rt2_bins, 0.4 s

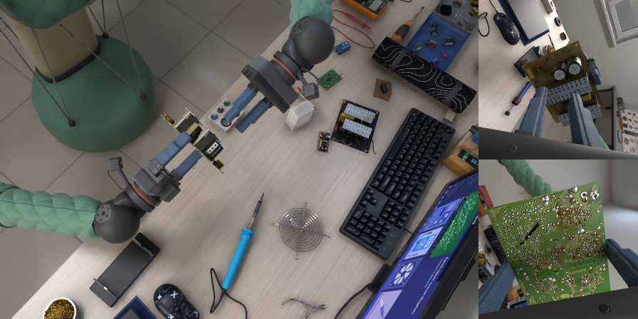R 836 -147 274, 3 96 29, 0 -29 96, 108. L 871 -59 314, -4 -91 -42, -62 -31 72, 27. Base. Camera 1111 -373 1036, -23 33 -92, 72 69 7

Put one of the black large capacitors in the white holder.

0 128 128 128 128 128 128 28 139 105 140 109 131 133 193 128 128 128
